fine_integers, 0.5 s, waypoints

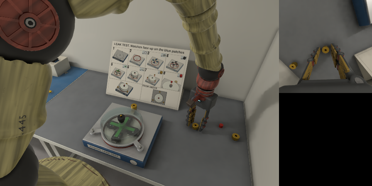R 626 -149 813, -1 0 -100, 25 97 0, 42. Base. Camera 66 -241 1393, 65 45 -61, 56 -83 -3
62581,-14884,81259,-3906,-31100,-36,4214,0,0,0

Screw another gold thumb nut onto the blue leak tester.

62568,-14793,81107,-3905,-31114,-33,214,0,0,0
